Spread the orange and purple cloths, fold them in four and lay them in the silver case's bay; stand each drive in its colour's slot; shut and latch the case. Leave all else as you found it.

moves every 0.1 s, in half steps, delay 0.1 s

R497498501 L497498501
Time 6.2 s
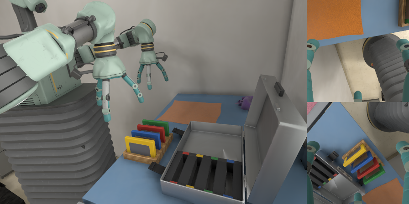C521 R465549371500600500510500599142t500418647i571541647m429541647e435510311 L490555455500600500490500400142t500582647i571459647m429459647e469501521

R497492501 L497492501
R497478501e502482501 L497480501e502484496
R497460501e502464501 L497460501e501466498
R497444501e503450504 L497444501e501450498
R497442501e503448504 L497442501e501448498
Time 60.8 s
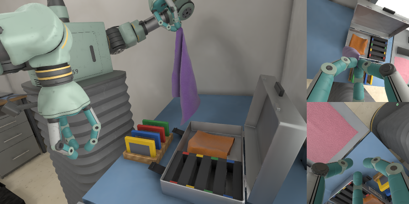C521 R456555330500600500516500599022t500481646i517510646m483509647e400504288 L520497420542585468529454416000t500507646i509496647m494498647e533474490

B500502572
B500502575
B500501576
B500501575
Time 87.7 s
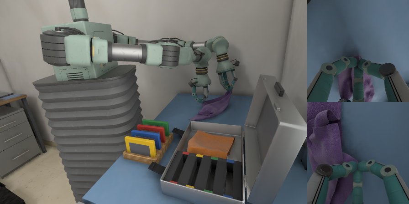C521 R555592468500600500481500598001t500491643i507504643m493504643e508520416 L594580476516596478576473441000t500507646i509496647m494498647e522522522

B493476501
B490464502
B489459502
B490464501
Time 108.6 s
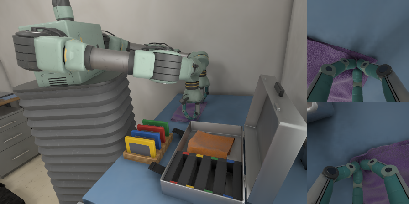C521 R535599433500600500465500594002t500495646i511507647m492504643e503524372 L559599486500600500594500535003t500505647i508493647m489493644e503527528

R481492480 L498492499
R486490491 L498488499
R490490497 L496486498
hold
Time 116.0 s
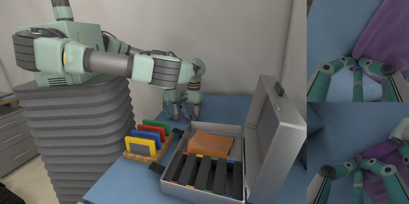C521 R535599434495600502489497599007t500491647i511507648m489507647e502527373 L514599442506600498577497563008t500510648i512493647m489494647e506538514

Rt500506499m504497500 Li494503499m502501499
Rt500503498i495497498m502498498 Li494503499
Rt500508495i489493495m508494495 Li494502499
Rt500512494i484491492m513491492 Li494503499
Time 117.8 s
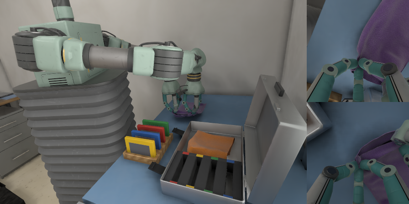C521 R536587433495600502489497599002t500494647i510507647m493506646e504519371 L514588442505600498577498563003t500510646i507495647m491496646e509531513

L498488499
hold
hold
hold
R497482496498500499500 L496482498499500497500
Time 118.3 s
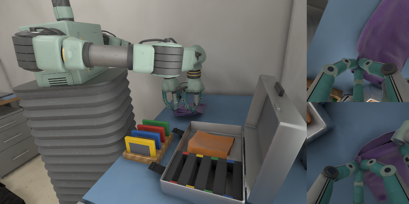C521 R536586433495600502489498599002t500494647i510507647m493506646e504518371 L514586442505600498577498563003t500510646i507495647m491496646e509530513

R498464495497500496500 L495462496497500496500
R499436493493498492500 L496432494495500493500
R499412488490498489500 L496408494491498491500
R500394487488498488500 L495390493488498488500
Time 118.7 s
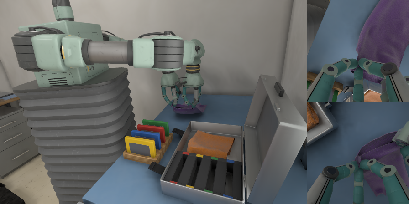C521 R536576432499600498488502599002t500494647i510507647m493506646e505510370 L514576441509599494577497563003t500510646i507495647m491496646e510524514

R498386486488498488500 L495382493486496487500
R499384484486496487500 L494380488486496487500
R499386479486496487500 L494380484487498489500
R502390468486498487500 L496386471489498490500
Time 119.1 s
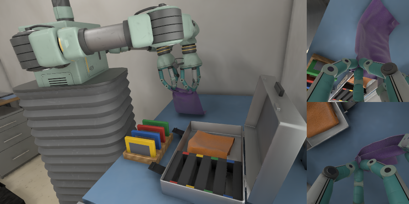C521 R536555429507599490487511599002t500494647i510507647m493506646e505493370 L514554439518597486575496566003t500511647i507496647m491496646e512513515

R505396452487500489500 L498390459489500490500
R506400436489500490500 L501398443490500493500
R508404424491500491500 L501402429492500494500
R509414416493500492500 L503412419494500495500
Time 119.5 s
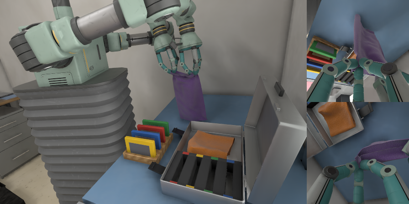C521 R537536419513598483487518597002t500494647i510507647m493506646e501478364 L515535430523595479575497566003t500511647i507496647m491497646e515501506

R510426409492500494500 L502424412494500495500
R513448400 L505446402495500496500
R513468391 L506466394
R515486381 L508482386498500499500
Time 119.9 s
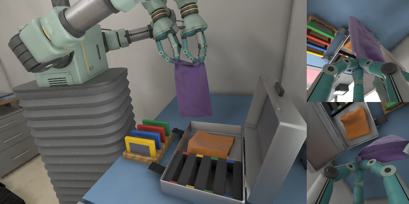C521 R539525402515597480487522597002t500494647i510507647m493506646e495469351 L517524412525594477575496566003t500511647i506496646m491497646e517492489

R514494378499500497500 L508490382
R513498380 L507496384
R513498384 L505496387
R513500395 L505498398
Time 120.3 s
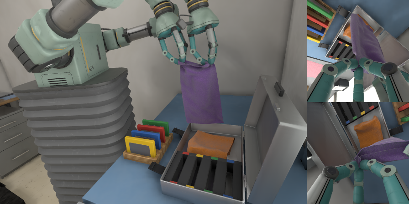C521 R541525380516597481487521597002t500494647i510507647m493506646e489470335 L519523390525594476575497566003t500511647i506496646m491497646e516490469

R512502406 L504500409
R509504416 L505500420
R510502425 L503500428
R509502440 L502500445
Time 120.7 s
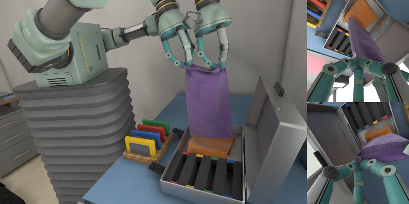C521 R542525363516597481487521597002t500494647i510507647m493506646e483471325 L521524373525594476575497566003t500511647i506496646m491497646e513489454

R506502459 L498500462
R503500479 L498498481
hold
R503498499 L494496504500500500500
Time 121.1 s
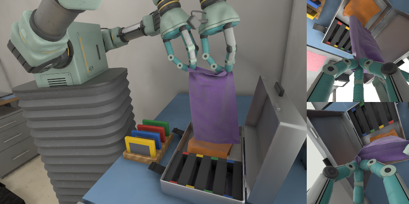C521 R543526358516597481487522597002t500494647i510507647m493506646e481471322 L521524368526594476575497566003t500511647i506496646m491497646e511488449

hold
hold
L495498502
hold
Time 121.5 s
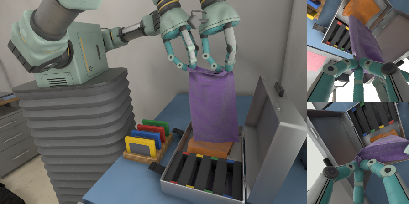C521 R543526358516597480487522597002t500494647i510507647m493506646e481471322 L521524368526594476575496566003t500512647i506496646m491497646e511488449

R500500500
R496506498 L491504500
R492516494500500500500 L486512498501500503500
R486532487502500501500 L478528490503500504500
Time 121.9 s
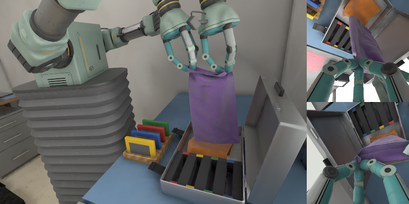C521 R542527357516597480487522597002t500494647i510507647m493506646e481472321 L521525367525594476575497566003t500511647i506496646m491497646e511489449

R481546484504500502500 L474540485505500504500e494516480
R481554489505500503500 L474548490505500503500e496516485
R487552500505500503500 L480546504505500504500e502520496
R505546531504500502500 L499542535505500504500e513524524
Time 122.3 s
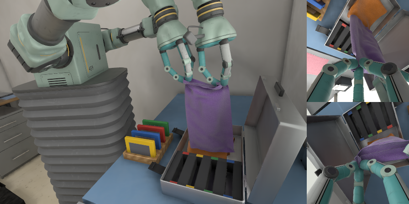C521 R539536355513598484487518598002t500494647i510507647m493506646e480478316 L517534365523595479575496566003t500512647i506496646m491497646e510492446

R524540560502500501500 L518536564
R542538584501500503500 L534536587503500504500
R547542591503500504500 L541538595505500504500
R545552586504500502500 L540550588506500505500
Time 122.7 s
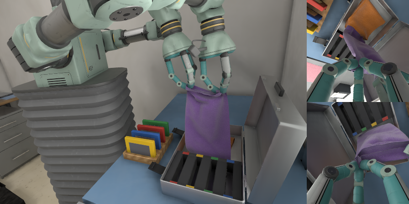C521 R545544368511598486486516598002t500494647i510507647m493506646e489483327 L523541379521596481575496566003t500512647i506496646m491497646e515497459

R542562574506500501500 L535560575506500505500
R539572561507500503500 L531570564508500506500
R538576556507500503500 L531574559508500506500
R536578555507500503500 L530576557508500506500
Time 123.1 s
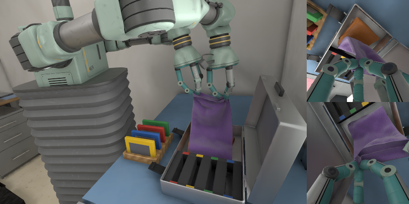C521 R553558382507599490486511598002t500494647i510507647m493506646e497492338 L531556392518597486575496566003t500511647i506496646m491497646e518504469

R533574551505500503500 L530572554506500505500
R527558542505500503500 L523558544505500504500
R517538528 L513540533505500504500
R509518513 L505520518
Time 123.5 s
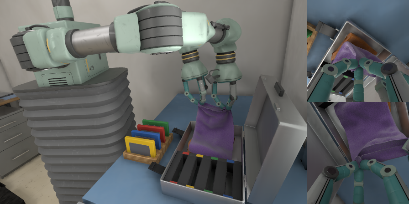C521 R558568389505600493486507599002t500494647i510507647m493506646e501501347 L536565399515598489575496566003t500511647i506496646m491497646e518511476

hold
hold
R500500500
hold
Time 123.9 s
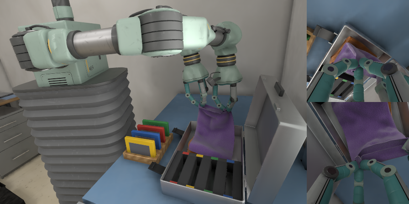C521 R558569390505600494486507599002t500494647i510507647m493506646e501501348 L536566400515598489575496566003t500511647i506496646m491497646e518511476

R496502489500502500500 L493504492
R490506471502504501500 L484510473504502502500
R479514443503506504500 L473520445505506504500
R469524416505506507500 L464530418505508507500
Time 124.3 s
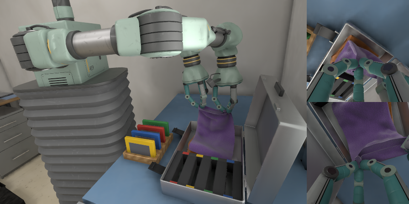C521 R556570385504600494488506599002t500494647i510507647m493506646e500502344 L534568396513599491576496565003t500511647i506496646m491497646e517512470

R464534403507508508500 L459542405507508508500
R462544404507508508500 L458552402509508509500
R465548412507506508500 L461556410509506509500
R466550419506506510500 L463558420507506508500
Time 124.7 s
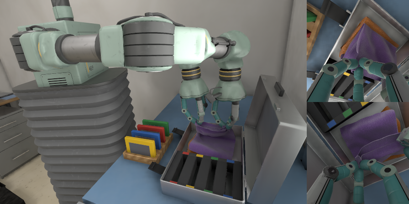C521 R549579366497600500492500600002t500494647i510507647m493506646e493507329 L526579376507600496579497561003t500511647i506496646m491497646e512516450

R475550441505504507500 L472556442505504507500
R487546472504502506500 L484550473504502506500
R498538499503502504500 L496542500503502504500
R504528515 L504530515
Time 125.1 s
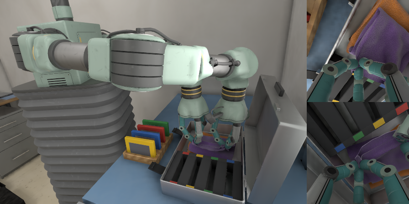C521 R546587360493600503494497600002t500494647i510507647m493506646e490513325 L524587370503600499580498559003t500511647i506496646m491497646e506521440

R506516516 L503520517
R502506510
hold
hold
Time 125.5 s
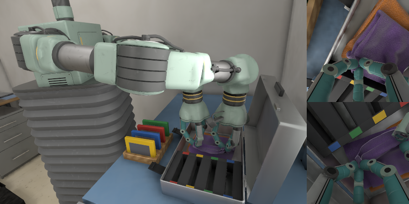C521 R547590362493600503495497600002t500494647i510507647m493506646e491515327 L525590372503600499581498559003t500511647i506496646m491497646e506523441

hold
hold
R498496499
R497498496
R497498492
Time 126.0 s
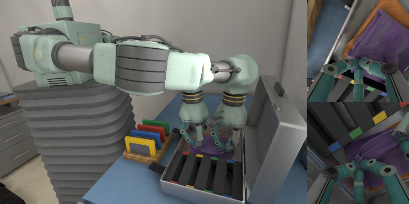C521 R547590362493600503495497600002t500494647i510507647m493506646e491515327 L525590372503600499581498559003t500511647i506496646m491497646e506523441

R495500491
R495500491
R496500494
hold
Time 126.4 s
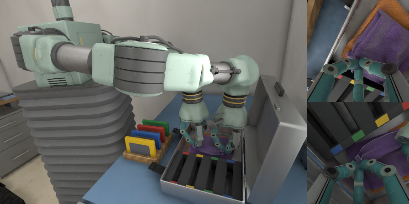C521 R547591360493600503495497600002t500494647i510507647m493506646e490515326 L525590372503600499581498559003t500511647i506496646m491497646e506523441

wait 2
Rt500510494i486491492m511492493 Lt500489494i488507492m512505492
Rt500501497i494496496m503496497 Lt500497496i497502496m505501496
Rt500491499i503501499m494501500 Lt500505499i507497500m496496500
Rt500488500i506503500m491504501 Lt500508500i510495501m493494501
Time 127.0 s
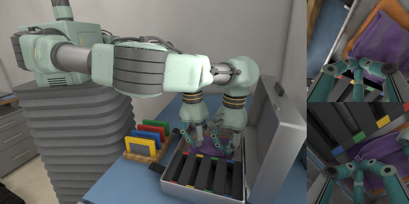C521 R547591360493600503495497600003t500492647i510506647m493505646e490515326 L525590372503600499581498559004t500512646i507496646m491497646e506523441

Rt500488500i507504500m490505501 Lt500508501i511494501m492493501
R497496501t500493500m494503501 Lt500504501i507496501
Rt500498500i502501500 Lt500501500i503498500m498498500
hold
